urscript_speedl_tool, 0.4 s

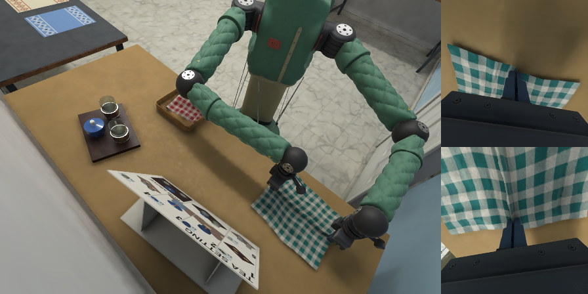R 316 804 388, 0 100 0, -71 0 -70, 2. L 506 804 195, 0 100 0, -71 0 -70, 2. Base. Camera 1618, 10 81 57, 99 -12 0

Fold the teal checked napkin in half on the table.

speedl(in_tool([0.000, 0.000, -0.073, 0.00, 0.00, 0.00]), a=5) # right
rq_move(251) # right
speedl(in_tool([-0.001, 0.000, -0.075, 0.00, 0.00, 0.00]), a=5) # left
rq_move(248) # left
set_base([0.000, 0.000, 0.000])
